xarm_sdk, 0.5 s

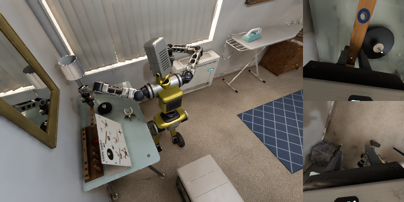R 460 -283 951, 0 0 -100, -79 -62 0, 64. L 389 628 863, 0 0 -100, -14 -99 0, 27. Base. Camera -714 399 1947, 61 -22 -76, -42 -90 -7
right.set_servo_cartesian([459.6, -282.9, 951.3, -179.9, -0.1, -51.9])
right.set_gripper_position(492)
left.set_servo_cartesian([388.9, 627.5, 863.0, -179.7, 0.1, -8.2])
left.set_gripper_position(212)
base.move(0.0, 0.0, 0.0)

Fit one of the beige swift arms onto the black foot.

right.set_servo_cartesian([459.5, -283.2, 951.2, -179.8, 0.0, -51.9])
left.set_servo_cartesian([406.4, 543.7, 854.0, -179.8, -0.2, -5.0])
left.set_gripper_position(0)
